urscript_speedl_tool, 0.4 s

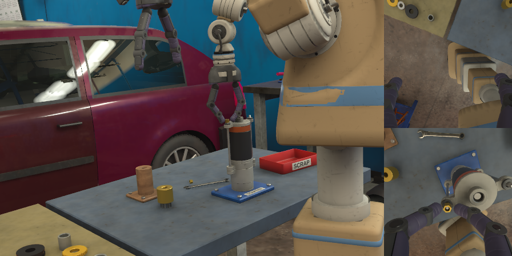R 82 237 1311, 0 100 0, 95 0 30, 16, tips 0 -17 146, 0 16 146. L -67 44 929, 0 100 0, 43 0 90, 126, tips 0 75 146, 0 -74 147. Base. Camera 470, -1 19 98, 100 7 0

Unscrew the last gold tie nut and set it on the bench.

speedl(in_tool([-0.001, 0.000, 0.001, 0.01, -0.01, 2.00]), a=5) # right
rq_move(222) # right
set_thumb([0.000, 0.000, 0.000]) # right
set_index([0.000, 0.000, 0.000]) # right
speedl(in_tool([0.000, 0.000, 0.000, 0.00, 0.00, 0.00]), a=5) # left
rq_move(0) # left
set_thumb([0.000, 0.000, 0.000]) # left
set_index([0.000, 0.000, 0.000]) # left
set_base([0.000, 0.000, 0.000])
